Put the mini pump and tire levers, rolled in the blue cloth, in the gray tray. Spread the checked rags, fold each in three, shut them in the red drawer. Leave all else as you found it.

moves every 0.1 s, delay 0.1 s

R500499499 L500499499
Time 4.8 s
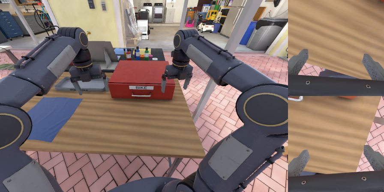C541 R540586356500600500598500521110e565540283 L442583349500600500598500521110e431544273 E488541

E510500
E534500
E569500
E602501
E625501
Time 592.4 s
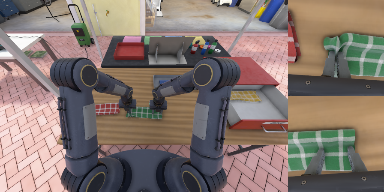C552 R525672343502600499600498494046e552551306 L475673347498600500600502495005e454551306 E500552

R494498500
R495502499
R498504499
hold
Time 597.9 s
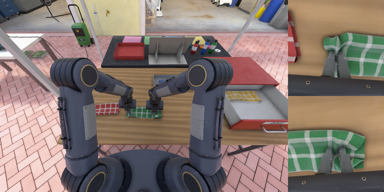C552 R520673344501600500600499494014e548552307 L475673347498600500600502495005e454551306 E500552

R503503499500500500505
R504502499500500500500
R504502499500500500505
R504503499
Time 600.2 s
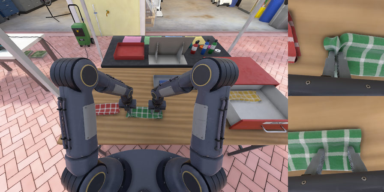C552 R523673343501600499600499494045e551551306 L475673347498600500600502495005e454551306 E500552

R500499490
R500500488
R501500488
R500500488
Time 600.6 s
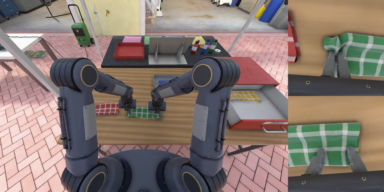C552 R523672340502600499600498495045e550550304 L475673347498600500600502495005e454551306 E500552

R500499490
R500493493
R500487497
R500488505
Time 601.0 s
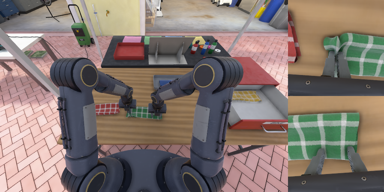C552 R523671337502600499600498494045e550548302 L475673347498600500600502495005e454551306 E500552

R500494514
R500498518
R500501516
R500505509
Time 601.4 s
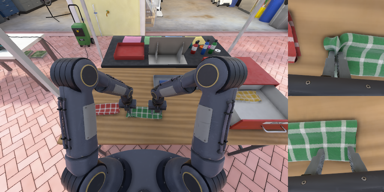C552 R523668341502600499600498494045e551548302 L475673347498600500600502495005e454551306 E500552

R500509504
R500510501
R500508500
R500504499
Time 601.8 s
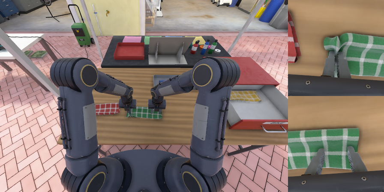C552 R523671344502600499600498495045e550551305 L475673347498600500600502495005e454551306 E500552

R500501499
hold
hold
R500501499
R500503499
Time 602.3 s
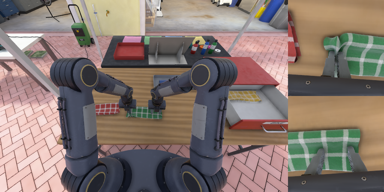C552 R523673344502600499600498494045e550551306 L475673347498600500600502495005e454551306 E500552

R500505499
R500506499
R500506499
hold
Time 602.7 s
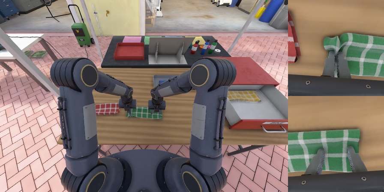C552 R523673344502600500600498495045e550552307 L475673347498600501600502495005e454551307 E500552

hold
R500505499
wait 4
R500504499
R500504499500500501500
R500505499500500502500
hold
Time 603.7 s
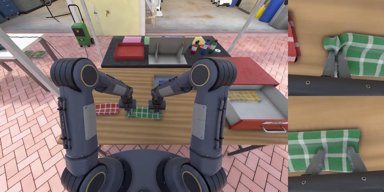C552 R523673344501600500600499495046e550552307 L475673347498600500600502495005e454551307 E500552

hold
hold
hold
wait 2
R500505499500500500500
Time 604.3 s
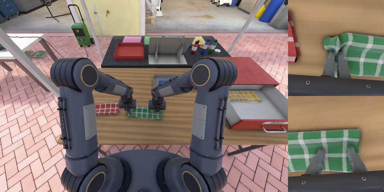C552 R523673344501600500600499494046e550552307 L475673347498600500600502495005e454551307 E500552

hold
hold
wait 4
R500505499500500501495
R499505499
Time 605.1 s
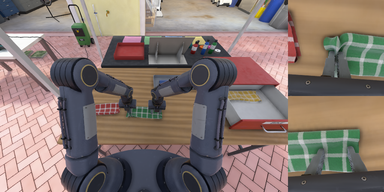C552 R523673344501600500600499494045e550552307 L475673347498600500600502495005e454551307 E500552

R498505499500500500490
R498505499500500500490
R498505499500500500493
hold
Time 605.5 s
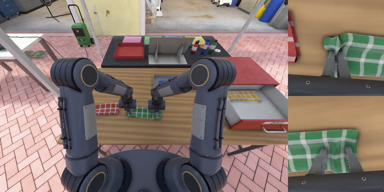C552 R523673344502600500600498494036e550552307 L475673347498600500600502495005e454551307 E500552

R498506499499500501492
hold
R498505498500500500494
R498505498
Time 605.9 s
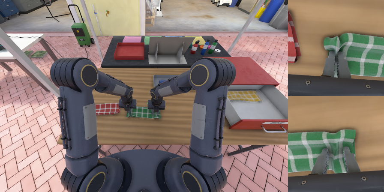C552 R522673344501600499600499494029e550552307 L475673347498600501600502495005e454551307 E500552

R497505498500500501496
hold
R498506498499500501495
R497505498
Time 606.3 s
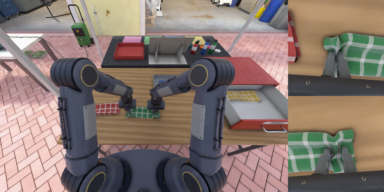C552 R522673344501600500600499494023e549552307 L475673347498600500600502495005e454551307 E500552

R497505498500500500495
R497505498
R497505499500500501496
R497506499
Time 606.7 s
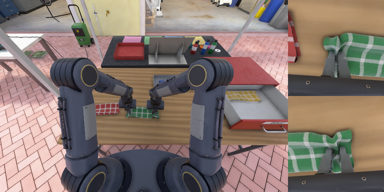C552 R521673344502600500600498494014e548552307 L475673347498600500600502495005e454551307 E500552

R497505499499500501497
hold
R497505498500500501497
R497505498
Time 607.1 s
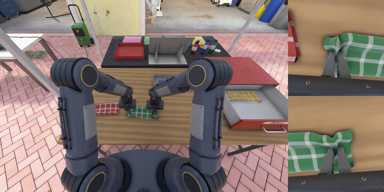C552 R520673344502600499600498494008e548552307 L475673347498600500600502495005e454551307 E500552

R498506498
R498505498
R497505498
hold
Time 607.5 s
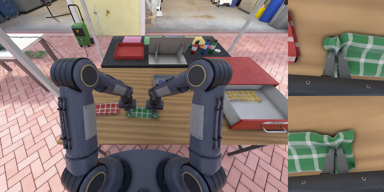C552 R519673344501600500600499494003e548552307 L475673347498600500600502495005e454551307 E500552

hold
hold
R499506498
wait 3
R499502498 L500500498
R499499498 L500496498
R499494498 L500492499
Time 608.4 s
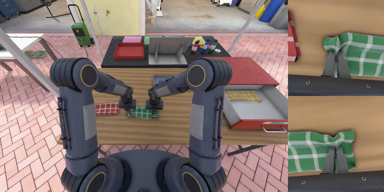C552 R519673344501600500600499494003e547552307 L475673347499600500600501495005e454551306 E500552

R499488498 L500487499500501500500
R499485499 L501485499
R499485499 L501485499
R499485500 L501485500
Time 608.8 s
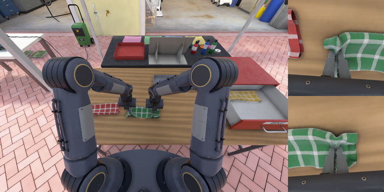C552 R519669344501600499600499494003e549550304 L475668347499600500600501494005e452549303 E500552

R500486499 L500486499
R500489499 L500489499500501500500
R500492499 L500492499
hold
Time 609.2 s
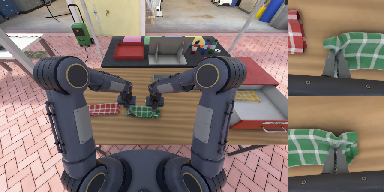C552 R519664344501600500600499494003e551548301 L475663347499600500600501493005e451546300 E500552

hold
hold
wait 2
R500497499 L500497499
R501494499 L500494499
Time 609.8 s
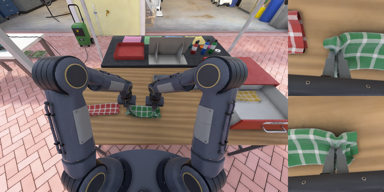C552 R519663344501600499600499494003e551547301 L475662347499600500600501493005e450546300 E500552

R501490500 L500491499
R501488500500501499500 L499489499
R501487499 L499488500
R501487499 L499488500
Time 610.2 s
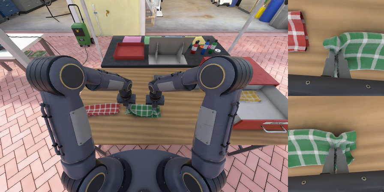C552 R519659344501600499600498493003e552546299 L475659347499600500600501493005e449545298 E500552

R501487500 L500488500
R501488500 L500488499
R501490499 L500490499
R501493499 L500493499
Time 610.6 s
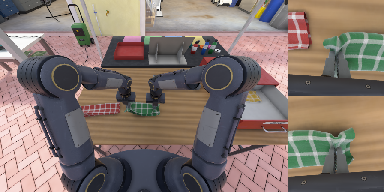C552 R519654344502600499600498493003e553544297 L474654347499600500600501493005e448543295 E500552

R500496499
hold
hold
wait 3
R501493499 L500492499500499501500
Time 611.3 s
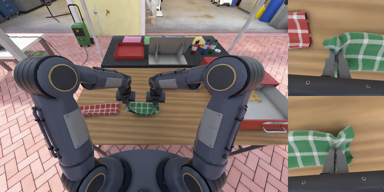C552 R519653344502600499600498493003e554544295 L474653347499600500600501493005e448542294 E500552

R501484499501499500500 L500483499
R500474498 L501474497500499500500
R501469497 L501470496
R501468497500499500500 L501468495500499500500
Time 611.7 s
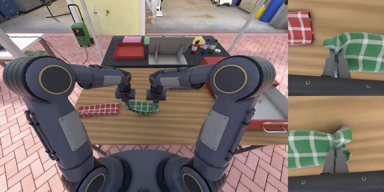C552 R520646344502600500600498494002e555542292 L475646346498600500600502495005e446541291 E500552

R502467496 L501467495
R502468495500499499500 L502468493500499500500
R502469495500498500500 L502468493500499500500
R503469494500498500500 L503468492500498500500
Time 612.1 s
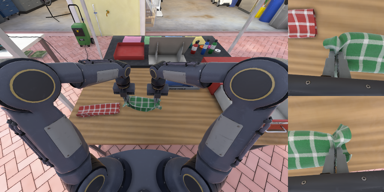C552 R520632342502600501600498496002e559538285 L475632344498600500600502496005e443537284 E500552

R505469493 L504469491
R505469491500499500500 L506470489500499500500
R506469490500498500500 L506469488500498501500
R507470489 L507470486
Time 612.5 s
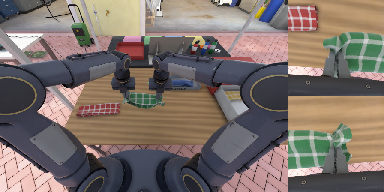C552 R522620340502600501600498498002e563536279 L477620341498600500600502498005e441535277 E500552

R507471489500499500500 L507471486500499500500
R506477490500499500500 L506477488500499500500
R505484492 L505484492
R503492496 L503492496
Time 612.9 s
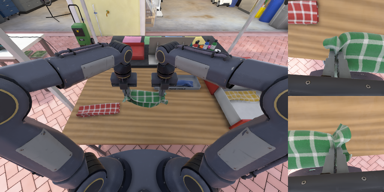C552 R525609336502600501600498500002e567535272 L480609336498600500600502500005e439534272 E500552

hold
hold
hold
hold
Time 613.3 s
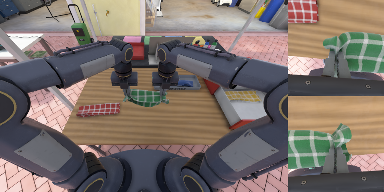C552 R525608335502600501600498500002e567534271 L480608335498600500600502500005e438534272 E500552

hold
hold
hold
hold
hold
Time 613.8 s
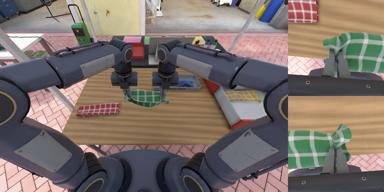C552 R525608335502600501600498500002e567534271 L480608335498600500600502500005e438534272 E500552

hold
B500497500
B500492500
B500485500
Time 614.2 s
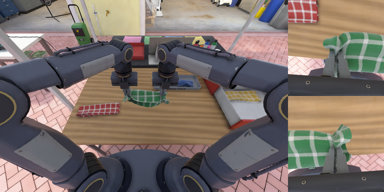C552 R525608335502600501600498500002e568534271 L480608335498600500600502500005e439534272 E500552

B500479500
B500473499
B500467499
B500462499
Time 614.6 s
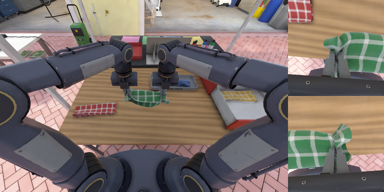C552 R525608335502600501600498500002e568534271 L480608335498600500600502500005e439534272 E500552

B500456500
B500451499
B500446499
B500442499
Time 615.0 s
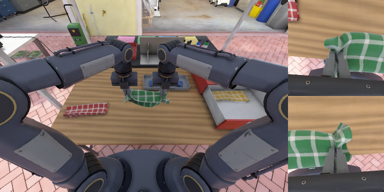C552 R525608335502600501600498500002e568534271 L480608335498600500600502500005e439534272 E500552

B500438499
B500434499
B500431499
B500429498
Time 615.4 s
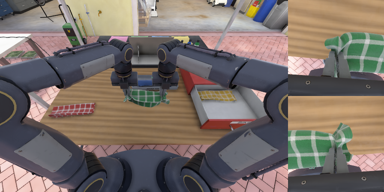C552 R525608335502600501600498500002e568534271 L480608335498600500600502500005e439534272 E500552

B500426498
B500423499
B500424499
B500422498
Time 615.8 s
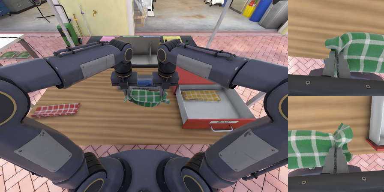C552 R525608335502600501600498500002e567534271 L480608335498600500600502500005e438534272 E500552

B500422498
B500423499
B500423499
B500424499
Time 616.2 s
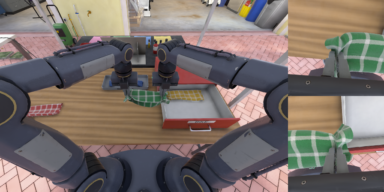C552 R525608335502600501600498500002e571534271 L480608335498600500600502500005e442534272 E500552

B500424499
B500429498
B500431498
B500434499
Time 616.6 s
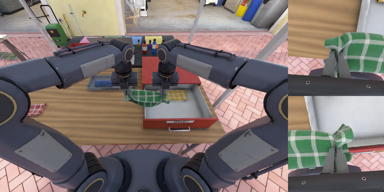C552 R525608335502600501600498500002e567534271 L480608335497600500600503500005e438534272 E500552

B500439499
B500441499
B500445499
B500450499
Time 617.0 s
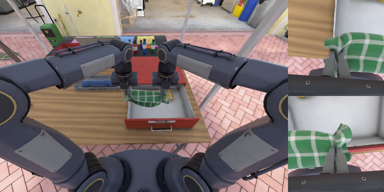C552 R525608335502600501600498500002e567534271 L480608335498600500600502500005e438534272 E500552

B500455499
B500461499
B500467500
B500472500
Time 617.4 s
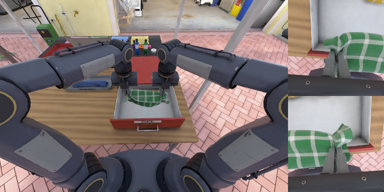C552 R525608335501600501600499500002e567534271 L480608335497600500600503500005e438534272 E500552

B500479500
B500484499
B500491500
hold
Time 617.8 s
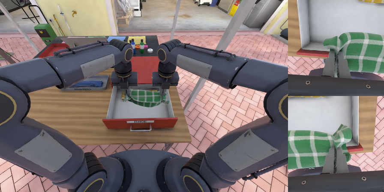C552 R525608335501600501600499500002e567534271 L480608335497600500600503500005e438534272 E500552

hold
hold
hold
hold
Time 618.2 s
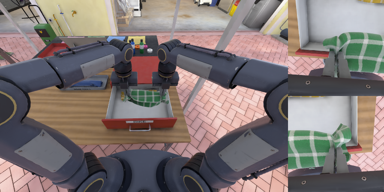C552 R525608335502600501600498500002e567534271 L480608335498600500600502500005e439534272 E500552

hold
hold
R500501499 L500501499
R500508498 L500508497
R501518497 L500518496
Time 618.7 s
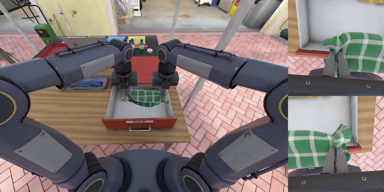C552 R525608335502600501600498500002e567534271 L480608335498600500600502500005e438534272 E500552

R501527495 L501527495
R501534495500499500500 L501534494500499500500
R501534496 L501535494
R501533497500499500500 L500533495500499499500
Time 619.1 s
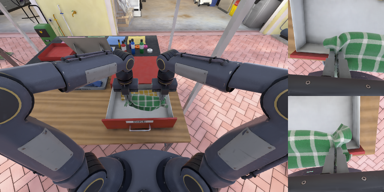C552 R525618334502600500600498500002e567535273 L480618334498600500600502500005e439534273 E500552

R500529497 L500529497
R500527498 L500527498
R500525499 L500525499
R500524500 L500523500
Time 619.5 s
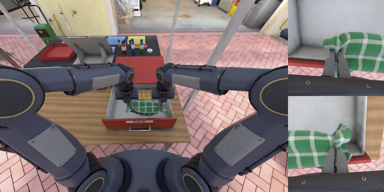C552 R526631333502600500600498501002e565536277 L480631333498600500600502501005e442535277 E500552

R500521500 L500522501
R500518501 L500519501
R500516501 L500516501
R499513502 L499512502
